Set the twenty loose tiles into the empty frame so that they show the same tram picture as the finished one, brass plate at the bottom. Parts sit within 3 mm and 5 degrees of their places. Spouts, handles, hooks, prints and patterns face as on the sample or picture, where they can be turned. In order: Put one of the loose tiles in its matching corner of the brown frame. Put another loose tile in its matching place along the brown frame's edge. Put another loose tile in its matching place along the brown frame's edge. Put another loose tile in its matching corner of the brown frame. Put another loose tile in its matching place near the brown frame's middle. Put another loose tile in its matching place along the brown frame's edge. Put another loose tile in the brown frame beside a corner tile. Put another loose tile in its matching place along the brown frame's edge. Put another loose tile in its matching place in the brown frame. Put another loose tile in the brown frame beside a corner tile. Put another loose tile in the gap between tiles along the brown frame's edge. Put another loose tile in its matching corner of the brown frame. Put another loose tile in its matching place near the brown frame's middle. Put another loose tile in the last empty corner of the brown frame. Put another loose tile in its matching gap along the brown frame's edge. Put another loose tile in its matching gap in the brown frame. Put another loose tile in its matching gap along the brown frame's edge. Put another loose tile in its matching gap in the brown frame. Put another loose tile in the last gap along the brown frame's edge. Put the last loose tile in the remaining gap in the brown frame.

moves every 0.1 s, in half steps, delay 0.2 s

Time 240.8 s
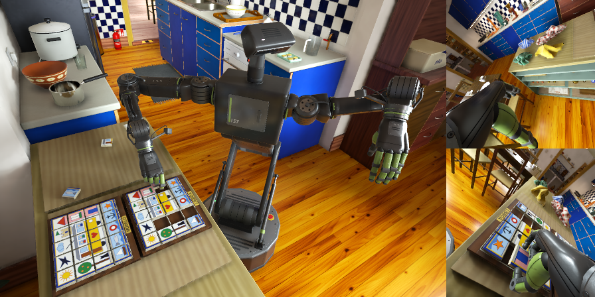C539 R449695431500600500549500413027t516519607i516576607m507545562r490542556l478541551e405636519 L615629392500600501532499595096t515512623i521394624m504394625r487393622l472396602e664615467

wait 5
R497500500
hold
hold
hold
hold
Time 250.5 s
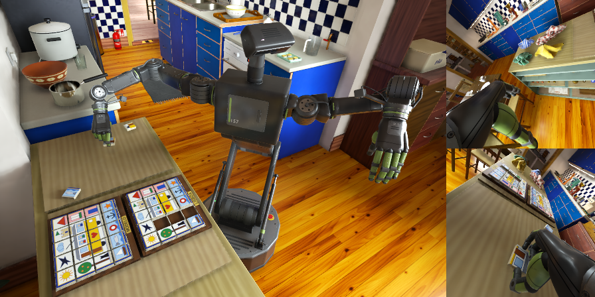C539 R384692486499600500528500404027t517518607i516576608m506545563r490542556l478542551e423634564 L614628392500600501532499595096t515512623i521394624m504394625r487393622l472396602e664615467

R567498413500494500500e475504467
R567498413498494499500
R564498413498494499500
R564500413500494500500
R567500413500494500500
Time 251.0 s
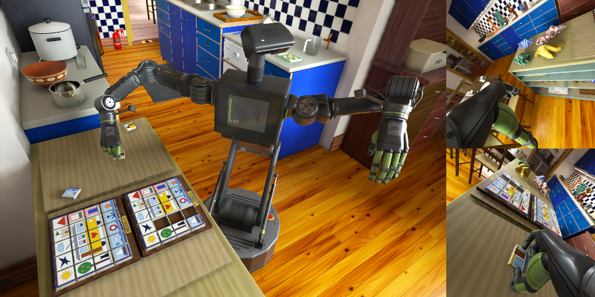C539 R402691463500600500533500406027t517518607i516576608m506545563r490542556l478542551e416634553 L614628392500600501532499595096t515512623i521394624m504394625r487393622l472396602e664615467

R567500413500496500500
R566498414500496500500
R566498414500494500500
R566498414500494500500
R566498414499494502500
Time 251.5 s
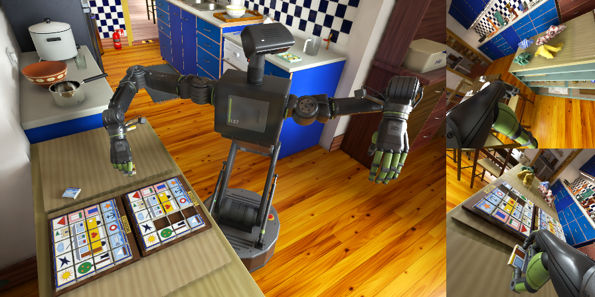C539 R420692440500600500538500407027t517518607i516576608m506545563r490542556l478542551e407635534 L614628392500600501532499595096t515512623i521394624m504394625r487393622l472396602e664615467

R566500414499494502500e486500405
R566498414498494499500
R564498413498494499500
R565500416500494500500
R565502416499496502500
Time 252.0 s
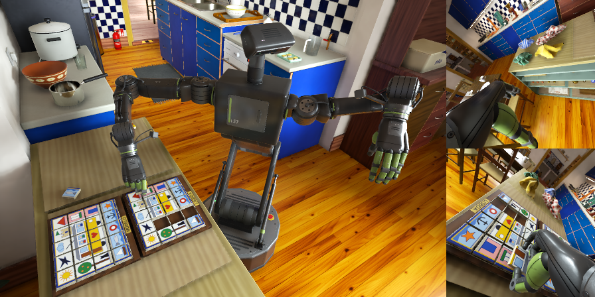C539 R437691417500600500543500410027t517518607i516576608m506545563r490542556l478542551e404636508 L614629392500600501532499595096t515512623i521394624m504394625r487393622l472396602e664615467

R565504416499496502500
R560508422498494499500e526500410
R549510437
R535512456499498502500
R521512475499498502500
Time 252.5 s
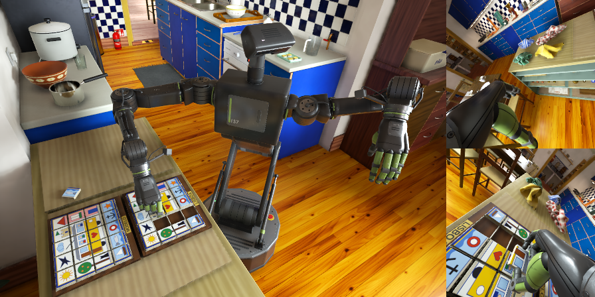C539 R454693395500600500548500412027t517518607i516576608m506545563r490542556l478542551e410636482 L615629392500600501532499595096t515512623i521394624m504394625r487393622l472396602e664615467

R508508489
hold
hold
hold
hold
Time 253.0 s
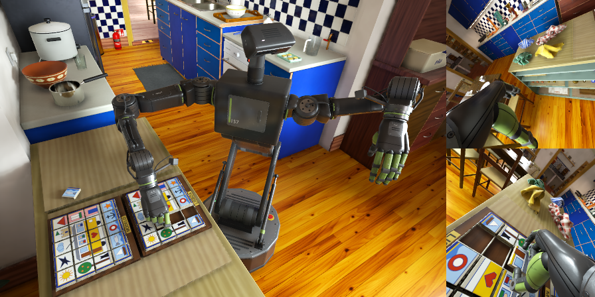C539 R458696390499600500549500413027t517518607i516576608m506545563r490542556l478542551e412638478 L615629392500600501532499595096t515512623i521394624m504394625r487393622l472396602e664615467

hold
R499498504
R498498506
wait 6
R497504500500498500500
R497512498
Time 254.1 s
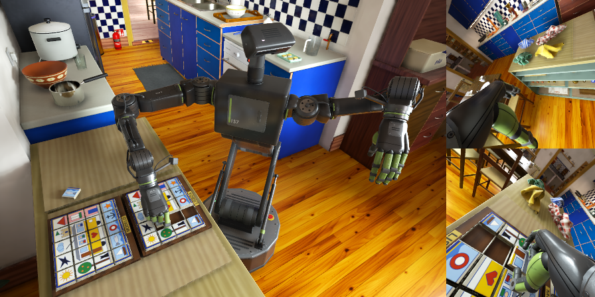C539 R458696390499600500549500413027t517518607i516576608m506545563r490542556l478542551e412638478 L615629392500600501532499595096t515512623i521394624m504394625r487393622l472396602e664615467

R497514498
R497512500t500509498i502490497
R499506502498498499500t500503499i501497499
Rt500499500i500501500
R500498503500500500500t500497501i499504500
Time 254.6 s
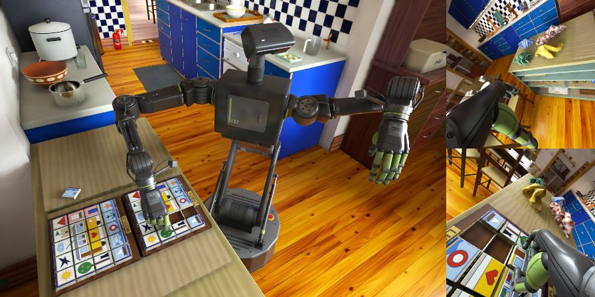C539 R458699390500600500550500413027t516518607i517575608m506545563r490542556l478542551e412639478 L615629392500600501532499595096t515512623i521394624m504394625r487393622l472396602e664615467

Rt499496503i499504502
hold
hold
Rt500498501
Rt500498501
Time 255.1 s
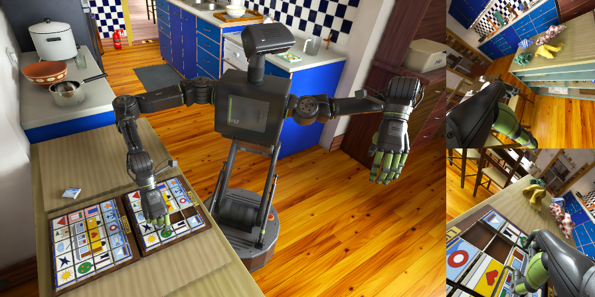C539 R458698390500600500550500413032t516515610i516579610m506545563r490542556l478542551e412639478 L615629392500600501532499595096t515512623i521394624m504394625r487393622l472396602e664615467

R497500500t500497501i499501500
Ri499502500
R498500503i500501500
R498500503
Ri500499500
Ri500499500
R499498502t500497500
R499490502
R495482504
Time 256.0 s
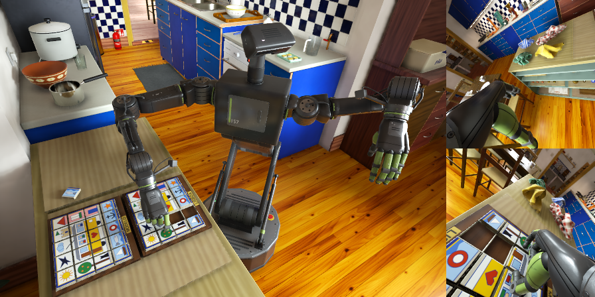C539 R458698390499600500550500413033t516514610i516580610m506545563r490542556l478542551e412639478 L615629392500600501532499595096t515512623i521394624m504394625r487393622l472396602e664615467

R473474510498504499500t500501499m500499503r500499502l500499502
R449472519500510500500t500502499m500499506r500499504l501498503
R421476529500516500500m500500507r501497505l501498505
R405482534500518500500m500500506r500499506l500499503e476488562
R395492537500518500500m500500505e479492566
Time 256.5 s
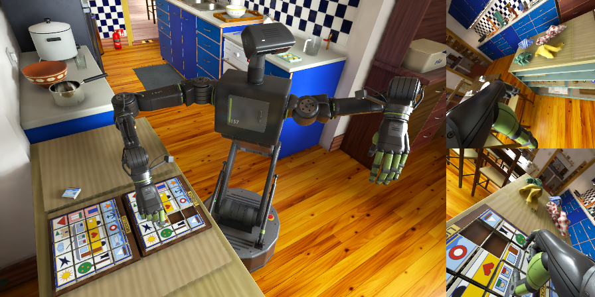C539 R450693392499600500546500411034t516513609i516580610m506544567r490541559l478540553e409637485 L615629392500600501532499595096t515512623i521394624m504394625r487393622l472396602e664615467

R394496536500518500500m500499504r500501503l500500502e483494560
R395498537500520500500r500500502
R395496537500520500500r500500502
R394498539500520500500l501500502
R395498537500520500500r500500501
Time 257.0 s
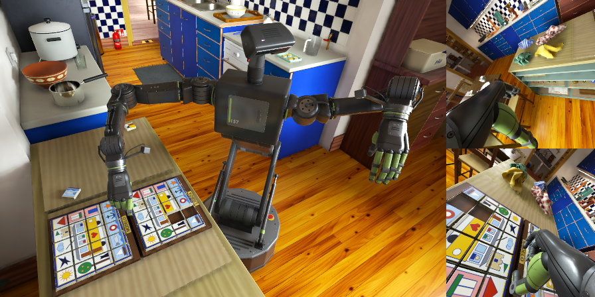C539 R423691402500600500529500404033t516514609i516580610m506543574r490540565l478539557e405636501 L614629392500600501532499595096t515512623i521394624m504394625r487393622l472396602e664615467

R395500537500520500500
R397500536500520500500l500500501
R397500536500520500500
R397502536500518500500
R395508537500518500500e498496509
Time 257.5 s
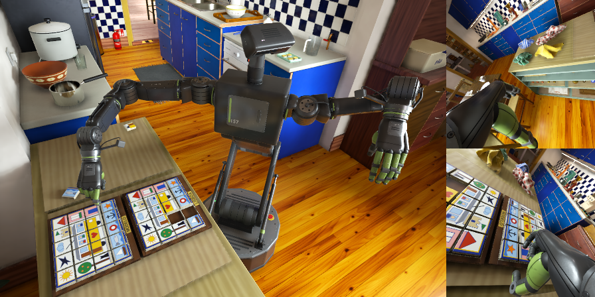C539 R395691412500600500511500401033t516514609i516580610m506543574r490540566l479539559e404637510 L614629392500600501532499595096t515512623i521394624m504394625r487393622l472396602e664615467

R399514535500518500500
R414516529500516503500
R436522523500514503500
R461520513
R480518507500504500500
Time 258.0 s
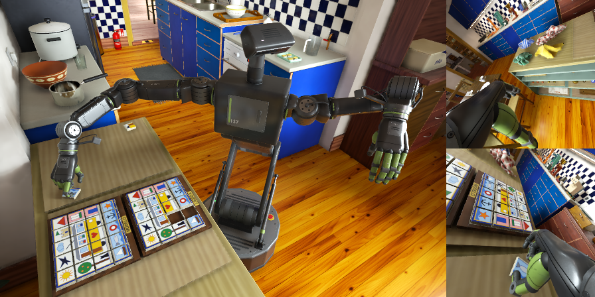C539 R369695421500600500495500400033t516514609i516580610m506543574r490540566l479539559e404637510 L614628392500600501532499595096t515512623i521394624m504394625r487393622l472396602e664615467

hold
R500502500
hold
hold
hold
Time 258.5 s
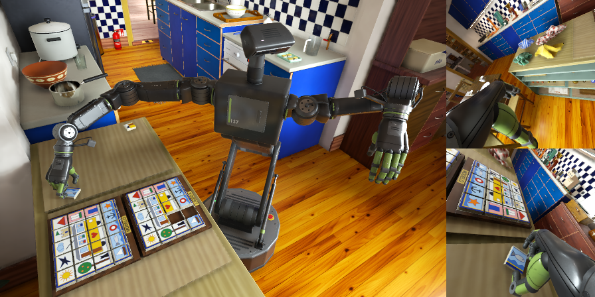C539 R365698422500600500492500400033t516514609i516580610m506543574r490540566l479539559e404639510 L614629392500600501532499595096t515512623i521394624m504394625r487393622l472396602e664615467

hold
R501498498
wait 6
R504504498
R506510495
R505514496
R501514498
R500512500
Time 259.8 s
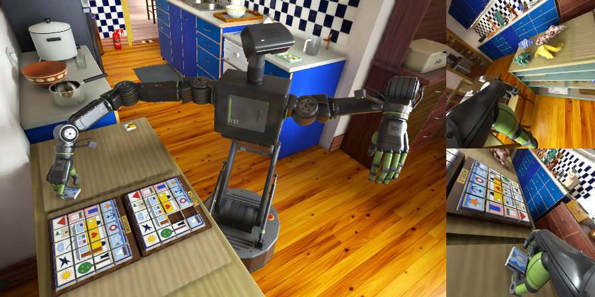C539 R366700421500600500492500400033t516514609i516580610m506543574r490540566l479539559e405639509 L614629392500600501532499595096t515512623i521394624m504394625r487393622l472396602e664615467

R500510500
R500506500
hold
hold
Rt501505497i501495498
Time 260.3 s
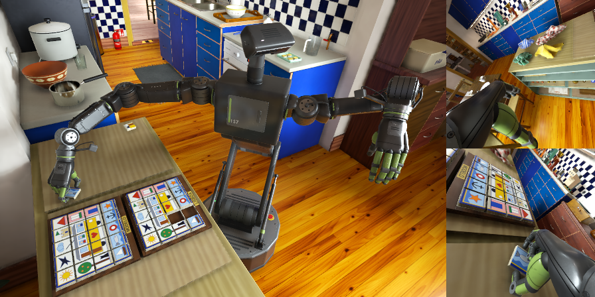C539 R366703421500600500492500400033t516514609i516580610m506543574r490540566l479539559e405640508 L614629392500600501532499595096t515512623i521394624m504394625r487393622l472396602e664615467

hold
hold
Rt499500501i499500500
Rt499504500i500495499m500501498r500500498l500500498
Rt500509499i501491497m500500497r500500497
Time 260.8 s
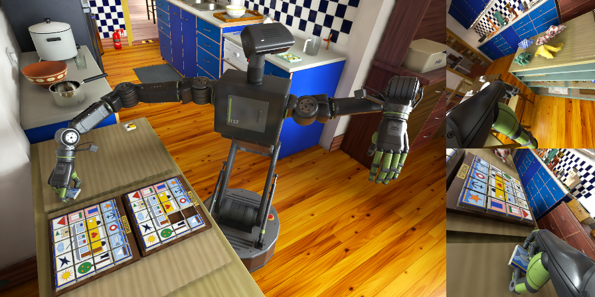C539 R366703421500600500492500400028t516517607i516577608m506543574r490540566l479539559e405640508 L614629392500600501532499595096t515512623i521394624m504394625r487393622l472396602e664615467

Rt501511498i502490497m500500497l501500497
Rt502513496i502488496m500500497r500500497
Rm500500497r500500497l501501498
Rt501512496m500500497r500500497l501500498
Rm500500497r500500497l500500498
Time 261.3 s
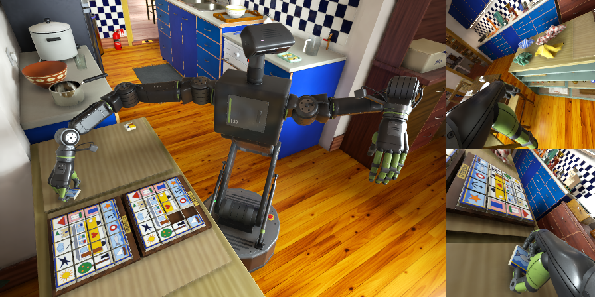C539 R366703421500600500492500400026t517518607i516576608m506544569r490540562l479540556e405640508 L614629392500600501532499595096t515512623i521394624m504394625r487393622l472396602e664615467

R502496501m500500497l500500498
R502488501m500500497r500501497l500500498
R503478500
R518464496500504500500m500501498l500501498
R539456494500510500500
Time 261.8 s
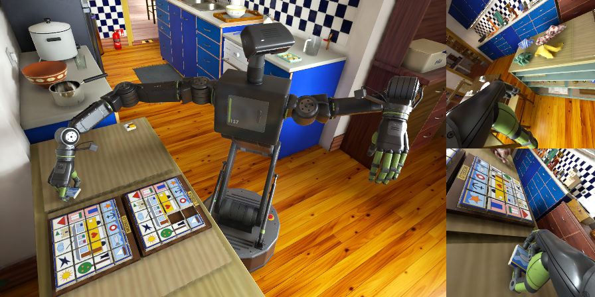C539 R366701421500600500492500400026t517519607i516576608m506544565r490541558l479540553e405639509 L614629392500600501532499595096t515512623i521394624m504394625r487393622l472396602e664615467

R567458490500516500500m500501498r499501499
R589466486500522500500
R602478483500524500500
R605490483501526498500r500502499l500501499
R606496481501526498500e498492493
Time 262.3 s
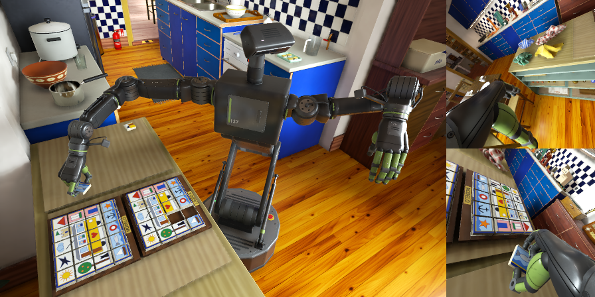C539 R385692418499600500477499403027t517519607i516576608m506545562r490542557l478541551e404636517 L614628392500600501532499595096t515512623i521394624m504394625r487393622l472396602e664615467

R606498481500526500500e500492480
R607498482500526500500
R606500484501528498500
R606500481501528498500
R604500480500526500500
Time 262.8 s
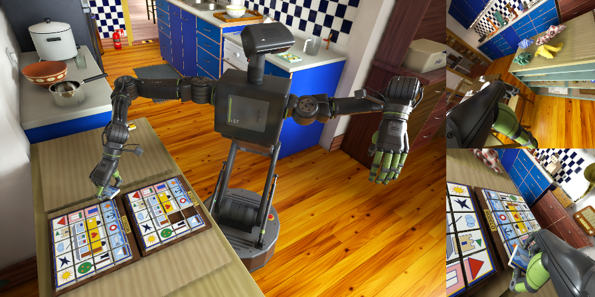C539 R413691414499600500455500411027t517519607i516576608m506545562r490543556l478542550e404635510 L614629392500600501532499595096t515512623i521394624m504394625r487393622l472396602e664615467

R605500483500526500500e512498417
R605500483500526500500
R605498483500526500500
R605498483501526498500
R605500483501526498500
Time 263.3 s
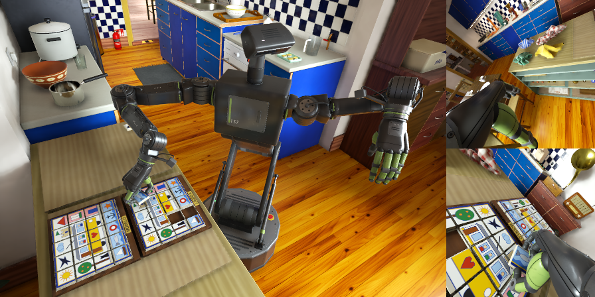C539 R441691409499600499435499424027t517519607i516576608m506545562r490543556l478542550e408636487 L615629392500600501532499595096t515512623i521394624m504394625r487393622l472396602e664615467

R605502483500526500500e560506392
R605504483500526500500e569508397
R601506485500524500500e581498401
R588510488500522500500e576482417
R569512491500518500500e566474437
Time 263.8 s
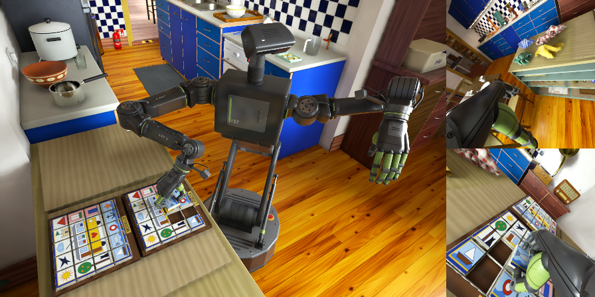C539 R470693404500600500419500442027t517519607i516576608m506545562r490543556l478542550e425637459 L615629392500600501532499595096t515512623i521394624m504394625r487393622l472396602e664615467

R542512494e544480460
R522510497498506499500e527488480
R507506500e512494491
hold
R499498502
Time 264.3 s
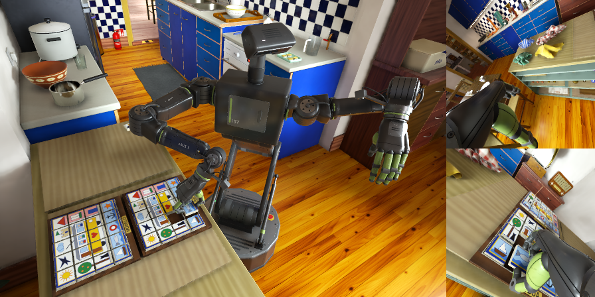C539 R481696402499600500413499450027t517519607i516576608m506545562r490543556l478542550e435633449 L615629392500600501532499595096t515512623i521394624m504394625r487393622l472396602e664615467

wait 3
R498498503
hold
R496498502
hold
hold
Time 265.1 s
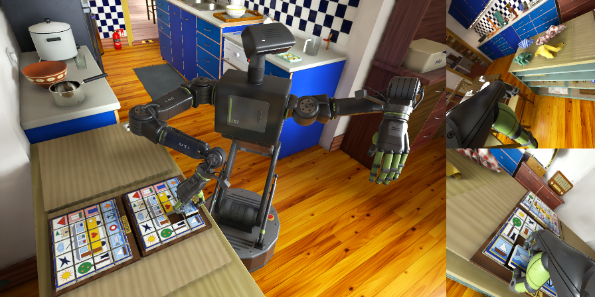C539 R480696402500600499413499450027t517519607i516576608m506545562r490543556l478542550e435633450 L615629392500600501532499595096t515512623i521394624m504394625r487393622l472396602e664615467

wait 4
R499504502500496500500
R500510503500494500500
R500512503
R499512502
R499512502
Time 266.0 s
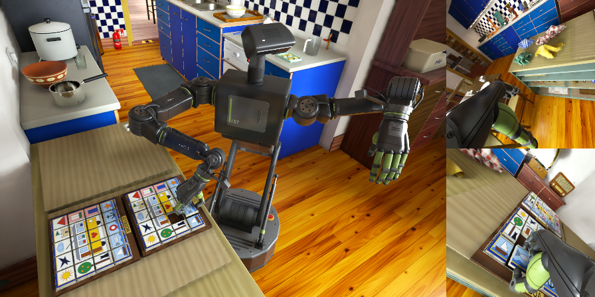C539 R481698402500600500415499448027t517519607i516576608m506545562r490543556l478542550e435634450 L615629392500600501532499595096t515512623i521394624m504394625r487393622l472396602e664615467

R498510503t499509497i501491497
Rt500503499i501497499
R499500502t500499500i500501500
Rt500496502i500503501
R499498502t499496503i499503502
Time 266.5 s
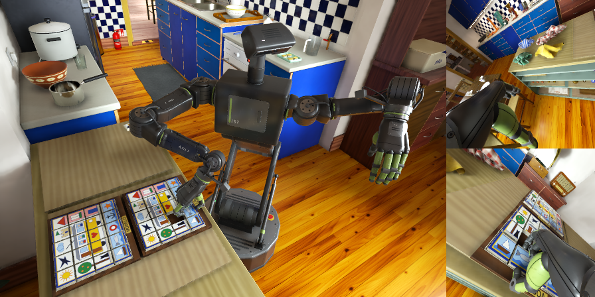C539 R480700402500600500415499448028t517518607i516577608m506545562r490543556l478542550e435635450 L615629392500600501532499595096t515512623i521394624m504394625r487393622l472396602e664615467

Rt499497502
Rm500500502r500499501l500499501
hold
hold
Rr500500501
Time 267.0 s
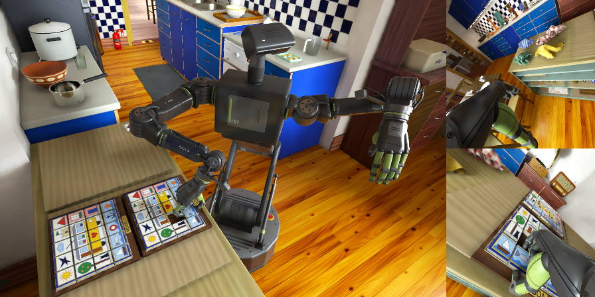C539 R480700402500600500415500448033t516515609i516580610m506545564r490542557l478541551e435635450 L615629392500600501532499595096t515512623i521394624m504394625r487393622l472396602e664615467

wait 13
Rt501499500
hold
hold
R499490502
R495478504
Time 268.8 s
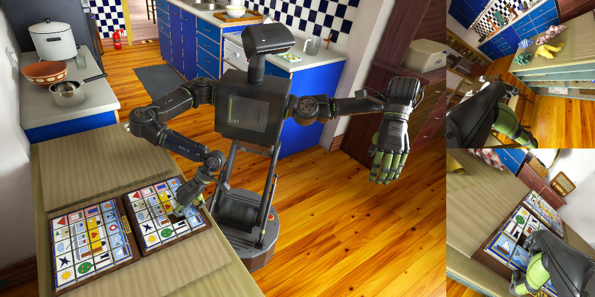C539 R480700402500600500415500448033t516514609i516580610m506545564r490542557l478541551e435635450 L615629392500600501532499595096t515512623i521394624m504394625r487393622l472396602e664615467

R476470512500506500500t499500500m500499503r500500502l501500501
R453466523500512500500m500499505l501499503e468464526
R427470535500518500500m500499507r500497504e454454543
R408478547500522500500m500500506r500497504l500499505e442468559
R401488556500526500500m500500504r500498504e435488571
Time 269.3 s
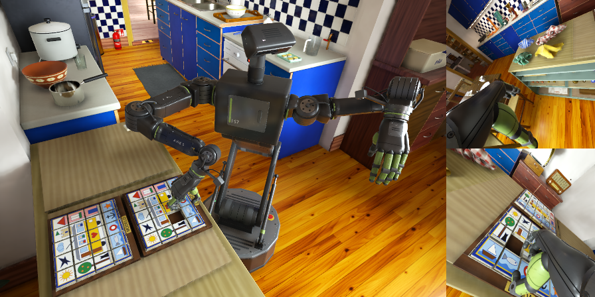C539 R471693406499600500411499454033t516514609i516580610m506544569r490541560l478540554e429628455 L615629392500600501532499595096t515512623i521394624m504394625r487393622l472396602e664615467

R402492559500526500500m500500503l500499504e439498576
R405496562500526500500r500500502l501500502e447500578
R407498566500528500500e452500582
R411500571500528500500r500501501l501500501e455504588
R412498572500528500500r500501501l500500501e460504592
